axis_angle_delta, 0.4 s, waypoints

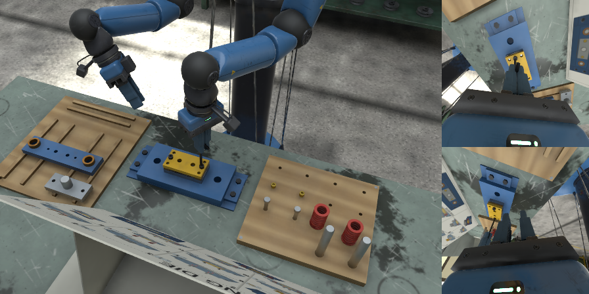R 402 -244 135, 15 50 -85, -92 -24 -30, 22. L 510 -39 132, 0 -1 -100, 78 -62 1, 5. Base. Camera 1111 138 842, -64 -14 -75, -22 98 1

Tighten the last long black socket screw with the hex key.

right position: 0.0 0.0 0.0; rotation: 0.15 -0.36 -0.92 0.1
left position: 0.1 0.0 -0.2; rotation: 0.05 0.01 -1.00 13.5; gripper: 0.0
base: 0.0 0.0 0.0
